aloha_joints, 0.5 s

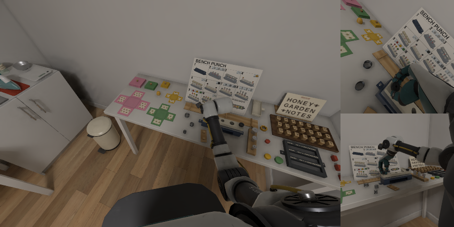R joints 18 11 89 3 -71 14, 540 -327 882, 0 1 -100, 97 -24 0, 19, tips 15 29 124, 25 63 125, 7 63 125, -9 40 59, -21 40 54. Torso joints 419. Base. Camera 70 -18 1517, 63 -10 -77, -17 -99 0
[0.312, 0.199, 1.556, 0.050, -1.234, 0.243, 0.20, 0.015, 0.029, 0.124, 0.025, 0.063, 0.125, 0.007, 0.063, 0.125, -0.009, 0.040, 0.059, -0.021, 0.040, 0.054, 0.419, 0.000, 0.000, 0.000]

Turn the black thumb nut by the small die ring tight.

[0.533, -0.013, 1.148, -0.642, -1.542, 1.348, 0.04, 0.020, 0.059, 0.112, 0.022, 0.046, 0.120, 0.006, 0.047, 0.118, -0.010, 0.041, 0.057, -0.021, 0.041, 0.051, 0.419, 0.000, 0.000, 0.000]
